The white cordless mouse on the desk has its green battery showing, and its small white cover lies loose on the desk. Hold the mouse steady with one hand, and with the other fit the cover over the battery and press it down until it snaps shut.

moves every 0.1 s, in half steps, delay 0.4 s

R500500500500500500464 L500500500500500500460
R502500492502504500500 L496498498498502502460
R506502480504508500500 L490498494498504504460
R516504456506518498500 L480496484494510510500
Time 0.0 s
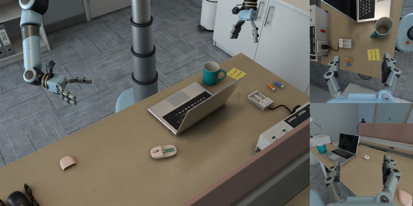C545 R427706478594508467468492406104e371650557 L601702556492590458443531576104e565675644

R523508428512530496500 L466494474488516516500
R529510400518544492500 L452488464482522524460
R533512380524554488500 L440480459478528530462
R533512372530558484500 L434468453472530534500
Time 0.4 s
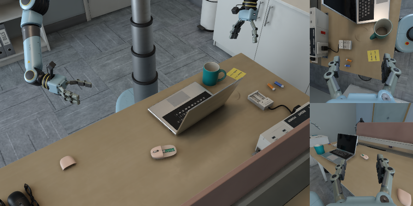C545 R428707474592508462462495408068e372652557 L599701555488589456444530577103e565675643

R533510372534562480500 L432458453468530536500
R533508382538562478500 L436448455466530538500
R535506394540560474500 L442438458462528538500
R537506408542556470500 L448432462460524538500
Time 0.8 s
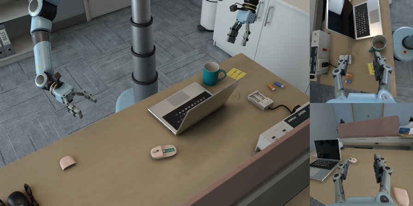C545 R436710448572510431431516430068e383659554 L586697545459575447454533582056e565675639

R543506420544554468500 L456426466458522536500
R551504434546552468500 L464420470458520536500
R560500447546550466500 L472414472456516536500
R572498461548546464500 L482410476456512538500
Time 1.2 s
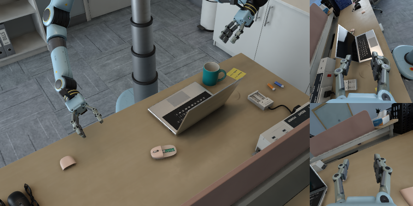C545 R443711427543521412416546470068e397666548 L574684536433546442459543581056e566673634

R580492475550544464500 L490408480454510538500
R594484491552540464500 L500408486454506538500
R604476505554538466500 L510408488454504538500
R612466521554534468500 L520408492454500538500
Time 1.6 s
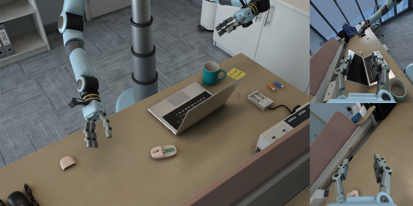C545 R454712417523539411426566510068e414668540 L569669531420514441456554572056e567671628

R614456535554530470500 L530410496454496538500
R612448545552526474500 L536418500458494538500
R608440553548522478500 L542424502460492536500
R596438555544516482500 L544434504464490534500
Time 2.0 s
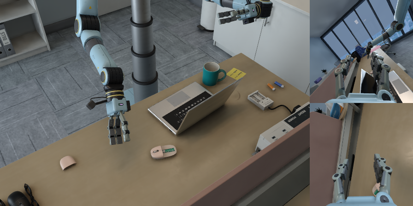C545 R478706419513568428455568557068e433666532 L572648528421469447441561552056e568669622

R584438555540512486500 L542444504470490530500
R564444549532508492500 L536458506476492526500
R548454542524506494500 L530470506482494520500
R532468530518504496500 L522478504486494514500
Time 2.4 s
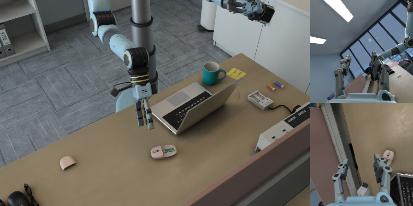C545 R499694429516586451475551582068e450659526 L580634529435439455424556533056e568667618

R522478520514502498500 L514484502490496510500
R512488512 L508492502
R504494506
L500498502500498502500
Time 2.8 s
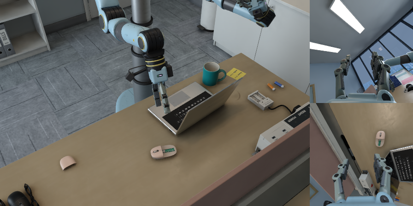C545 R508686437517592464480539590068e458653524 L586628529445427460417550524056e568665615

hold
L498500500500500500500
hold
hold
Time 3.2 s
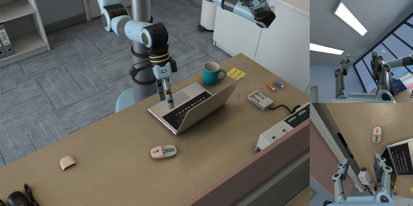C545 R510684438517593467481536591068e460652523 L587627530447424461415548521056e568665615

hold
hold
hold
L498498502
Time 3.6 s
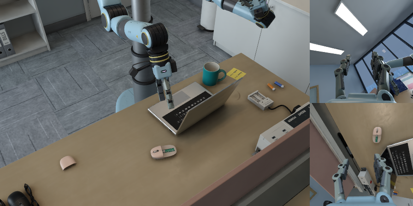C545 R509684438517593467481536591068e460652523 L587628529447424461415548521056e568665615

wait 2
L500498502
hold
R500500500
R500506500 L500506500
R500514500e500514498 L500514500e500516500
R500526502e500530498 L498526500e498530500
R498536502e500542498 L498536500e498544502
R500544500e500544500 L500544502e500544500
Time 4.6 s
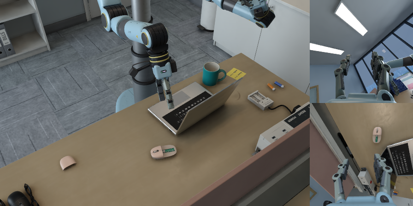C545 R509684438517593467481536591068e460652523 L587627530447424461415548522056e568666615

R498552500e498548500 L500552502e500546500
R500554502e498548500 L500554500e500546498
R500548502e500548500 L500548500e500546498
R500546500e500546500 L500546500e500546500
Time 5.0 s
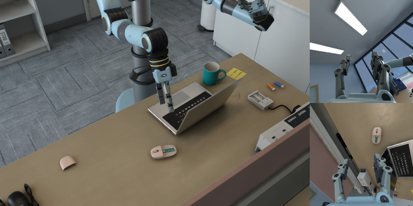C545 R509692438517593467481536591068e460659523 L587635530447424461415548522056e568673615

R500542500e500544498 L500542502e500546500
R498544502e500544498 L500544500e500546500
R500540502e500544498 L500540500e500546500
R498542500e500546498 L500544500e500546500
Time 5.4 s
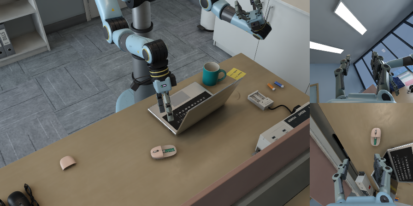C545 R509701438517593467481536591068e460669523 L587644530448424461415548522056e568682615

R500544500e500546498 L498544502e498548502
R500544500e500546498 L500544502e498548502
R500544502e500546498 L500542502e500548502
R500540502e500546498 L500540500e500548500
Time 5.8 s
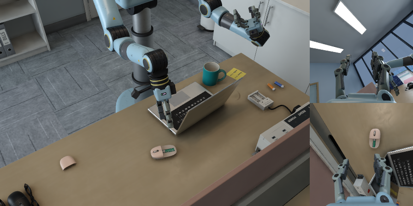C545 R509710438517593467481536591068e460678523 L587653529447424461415548521056e568692615

R498542502e500546498 L498542500e500548500
R500542500e500546496 L498542500e500548500
R500544500e500546496 L500546502e500548502
R500542500e500546496 L500544502e500548502
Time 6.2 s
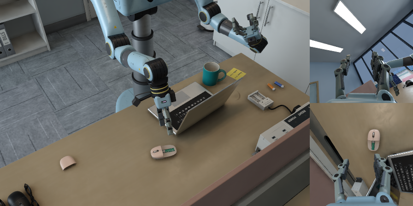C545 R509720438517593467481536591068e460688523 L587663530448424461415548521056e568701615

R500542500e500546496 L500542502e500548502
R498542500e500546496 L500540500e500548500
R498542502e500548498 L500542500e500548500
R500540502e500548496 L500540500e500548502
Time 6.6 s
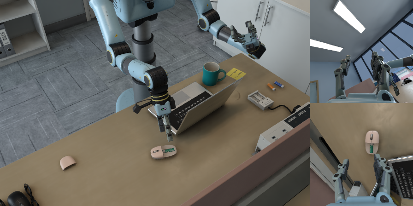C545 R509729438517593467481536591068e460698523 L587672530448424461415548522056e568711615

R500534502e502546496 L500534502e500550502
R500524500e502540494 L500524502e500544502
R500512500e500524494 L498512502e500528502
R500502500
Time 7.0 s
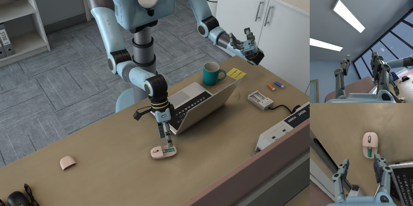C545 R509737438517593467481536591068e460708522 L587680530447424461415548522056e568721615

hold
hold
hold
hold
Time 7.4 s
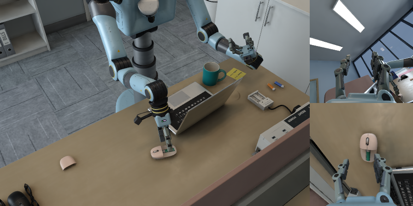C545 R509741438517593467481537591068e460713521 L587684530447424461415548521056e568727615

R500504502512500504500
R498510504522500510500 L500500500
R500518504532502518500
R498528506538502522500
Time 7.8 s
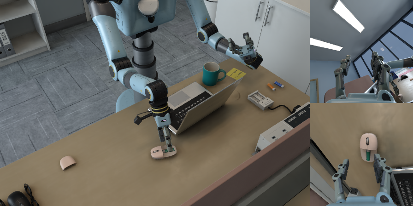C545 R509741438517593467481536591068e460713522 L587685530447424461415548521056e568727615

R500530508540502520500
R498534506528500514500
R498536506516500508500
R498532504506500504500
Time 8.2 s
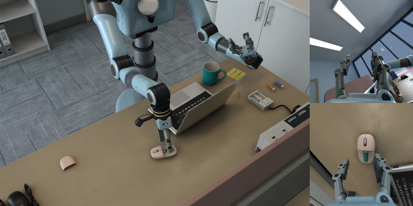C545 R509745439509598483479519596068e466702514 L587685530448424461415548521056e568727615

R500520502
hold
hold
hold
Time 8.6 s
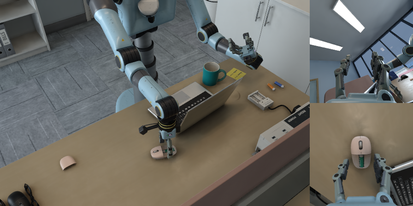C545 R509752440499600501478499598068e471688509 L587685530448424461415548521056e568727615

hold
R500498500
R500496500
hold
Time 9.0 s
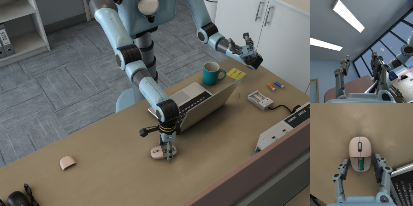C545 R509753440499600501478499598068e471689509 L587685530447424461415548522056e568727615

R500498500
hold
hold
R500498500500500500480
hold
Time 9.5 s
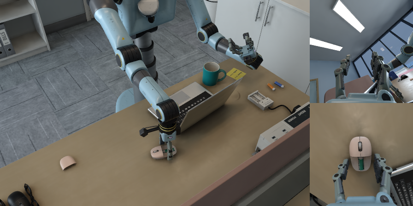C545 R509753440499600501478499598068e471688509 L587685530447424461415548522056e568727615

hold
hold
hold
hold
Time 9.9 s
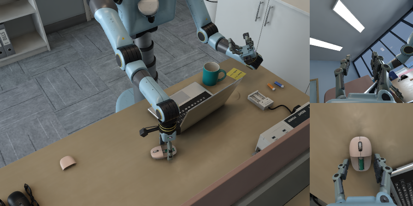C545 R509753440499600501478499598065e472688509 L587685530447424461415548522056e568727615

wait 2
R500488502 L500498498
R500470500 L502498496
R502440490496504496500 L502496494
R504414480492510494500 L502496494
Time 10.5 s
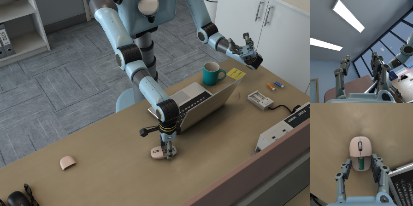C545 R509753440499600501478499598053e472688509 L587685530447424461415548522056e568727615

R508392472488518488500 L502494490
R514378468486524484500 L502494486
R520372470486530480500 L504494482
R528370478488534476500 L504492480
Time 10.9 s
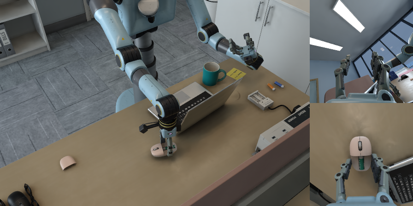C545 R510742437502600498481503598055e471689509 L587684528447424461415548522056e569726614

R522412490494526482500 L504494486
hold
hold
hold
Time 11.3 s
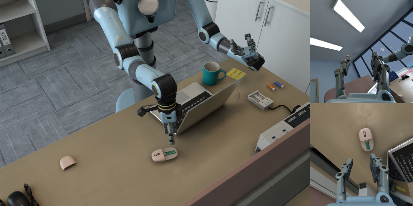C545 R514717432513598486503513599048e470684506 L588683525447424461415548522056e570724610

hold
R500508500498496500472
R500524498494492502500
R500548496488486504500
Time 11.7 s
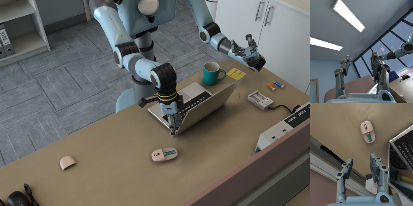C545 R515713431516598485508514599048e470683506 L588683524447424461415548522056e570723610

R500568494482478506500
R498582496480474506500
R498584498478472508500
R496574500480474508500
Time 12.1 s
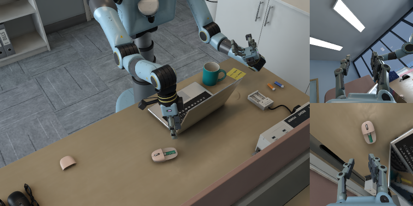C545 R515719430516597481501519598022e470687507 L588683524447424461415548522056e570723610

R496558502484478506500
R496538502488486504500
R498524504492492502500
R500510502496496500500
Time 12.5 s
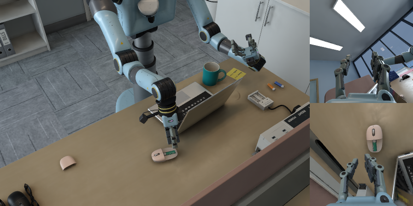C545 R515734430515595472483531594020e468699513 L588683524447424461415548522056e570723610

R500504502
hold
hold
hold
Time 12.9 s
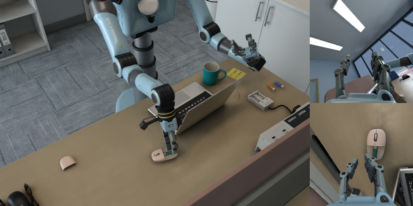C545 R515740430516593467475536590020e466704516 L588683524447424461415548522056e570723610

hold
R500496500
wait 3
R500488502
R500476502
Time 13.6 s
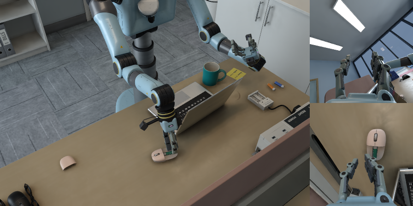C545 R515740430516593467475536590020e466704516 L588683524447424461415548522056e570723610

R500460500
R498456500
R498462500
R500474502
R500486502
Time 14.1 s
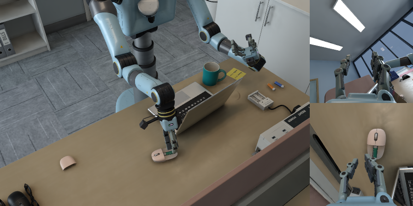C545 R515737430516593467475536590020e466703515 L588683524447424461415548522056e570723610

hold
hold
hold
R500506500 L500504500
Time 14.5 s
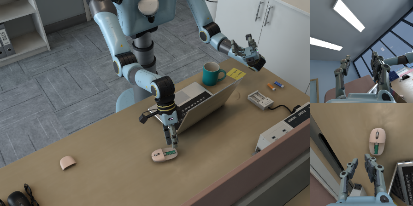C545 R515730430516593467475536590020e467701514 L588683524447424461415548522056e570723610

R500522500e500522500 L500520500e500520500
R500540502e502542498 L500538500e500542500
R500548502e502556498 L500548500e500556502
R500538500e502550496 L500538500e500552500
R498522500e502536496 L498524502e500538500
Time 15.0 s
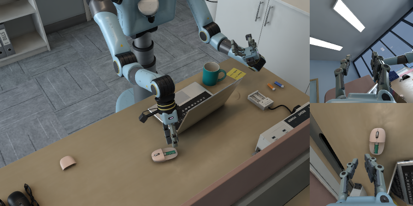C545 R515730430516593467475536590020e467702514 L588684524447424461415548521056e570724609

hold
R500496500
hold
hold
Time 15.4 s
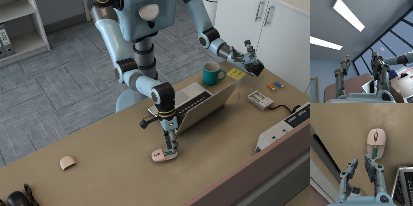C545 R515740430516593467475536590020e467713514 L588693524448424461415548522056e570734610

hold
R498502504504500504540
R494504508512500506540
R490510514522500510540
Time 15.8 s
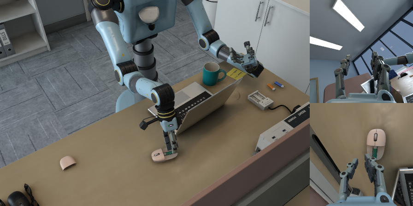C545 R515739430516593467475536590020e467713514 L588693524447424461415548521056e570734610

R484516520530500516535
R482526522536500518500
R484534522536500518500
R486538518526500514500
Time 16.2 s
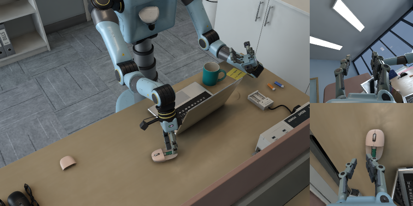C545 R514740431513595472474530592039e468710512 L588693524448424461415548521056e570735610

R492534512516500508500
R496528506 L500498502
R498522502
R500516500500500500500
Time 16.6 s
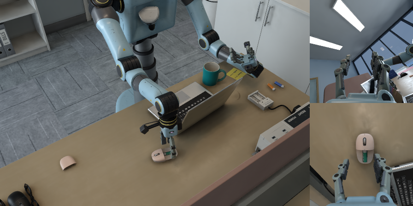C545 R511747435501600496472504596068e472698507 L588693524448424461415548521056e570735610

R500510500
hold
R500500500
hold
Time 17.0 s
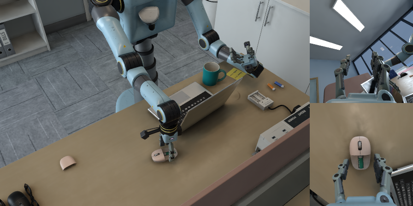C545 R510753437499600501472499596068e472696506 L588693524447424461415548522056e570735610

hold
hold
R500498500
hold
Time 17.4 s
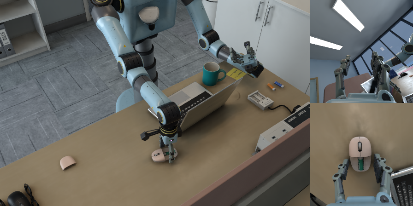C545 R510753436499600501472499596068e473695506 L588693524447424461415548522056e570734610

hold
R500500500
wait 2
R500498500500498500481
hold
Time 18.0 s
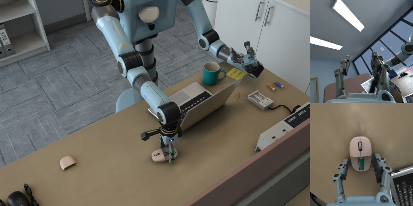C545 R510753436499600501472499596068e473695506 L588693524447424461415548522056e570734610

R500498502500500500500
hold
hold
hold
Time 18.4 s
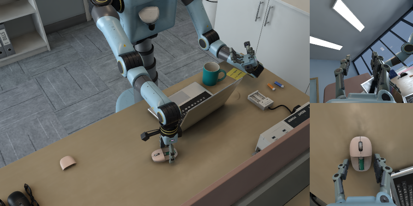C545 R510753436499600501471499596063e473694506 L588693524447424461415548522056e570734610

hold
hold
R500486500 L500498500
R500470498 L502498498500500498500
